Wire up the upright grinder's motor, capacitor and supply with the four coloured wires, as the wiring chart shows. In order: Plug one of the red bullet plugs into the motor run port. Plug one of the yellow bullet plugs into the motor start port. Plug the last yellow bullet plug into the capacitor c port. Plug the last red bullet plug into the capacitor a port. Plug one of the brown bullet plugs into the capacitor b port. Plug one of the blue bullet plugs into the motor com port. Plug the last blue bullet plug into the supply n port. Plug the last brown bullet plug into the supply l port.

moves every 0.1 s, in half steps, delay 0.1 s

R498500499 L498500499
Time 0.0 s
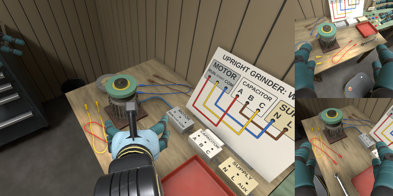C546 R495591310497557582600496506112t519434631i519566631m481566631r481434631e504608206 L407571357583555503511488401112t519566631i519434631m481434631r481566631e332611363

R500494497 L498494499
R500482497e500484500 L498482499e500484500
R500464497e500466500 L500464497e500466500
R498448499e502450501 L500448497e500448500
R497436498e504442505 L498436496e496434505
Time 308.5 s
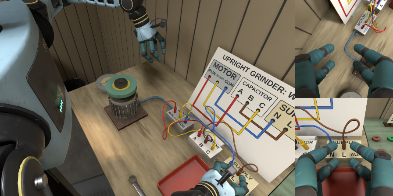C546 R563643302573549547555499416021t519481631i519519631m481519631r481481631e481596214 L511606410541589482458501409034t519525631i519475631m481474631r481526631e416556444

hold
hold
R492486494499494502500t500488500i500512500m500512500r500489500
R481470492495488504500t500476500i500524500m500524500r500477500
R471448492491478509500t500473500i500528500m500528500r500472500
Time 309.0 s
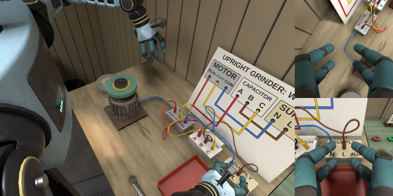C546 R562641302572550549557498418042t519470632i519528631m481528632r481472632e482594213 L511606410541589482458501409034t519525631i519475631m481474631r481526631e416556444

R463434493486468512500
R461426496486460517500m500511499r500489499
R461424499483456517500
R469428502486458517500
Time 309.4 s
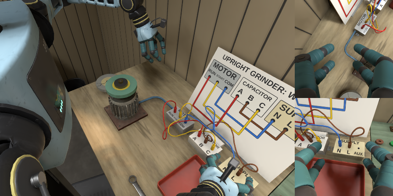C546 R555630301557560557572497431080t519452631i519548631m481548631r481452631e489575206 L511606410541589482458501409034t519525631i519475631m481474631r481526631e416556444

R475434504489464515500
R483444503493472510500
R489456502497478508500
R494472501
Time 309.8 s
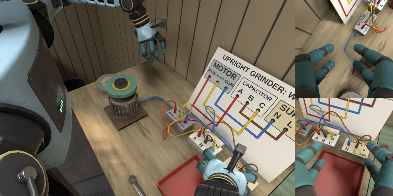C546 R552620302542566562584499445081t519452631i519549631m481548631r481452631e491566204 L511606410541589482458501409034t519525631i519475631m481474631r481526631e416556444

hold
hold
hold
hold
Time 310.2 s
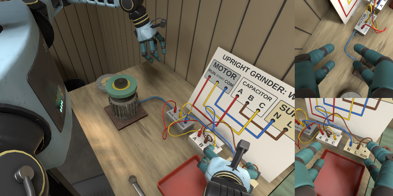C546 R552619302539567563585500447081t519452631i519549631m481548631r481452631e491565204 L511606410541589482458501409034t519525631i519475631m481474631r481526631e416556444

hold
hold
hold
hold
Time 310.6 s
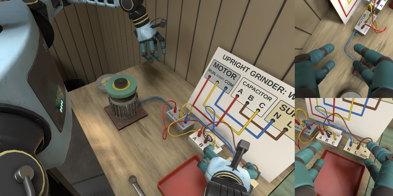C546 R552619302539567563585500447081t519452631i519549631m481548631r481452631e491565204 L511606410541589482458501409034t519525631i519475631m481474631r481526631e416556444

hold
hold
hold
hold
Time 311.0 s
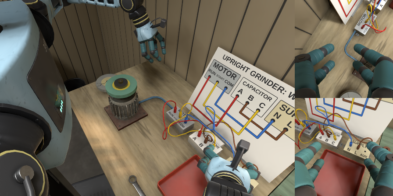C546 R552619302539567563585500447081t519452631i519549631m481548631r481452631e491565204 L511606410541589482458501409034t519525631i519475631m481474631r481526631e416556444

done
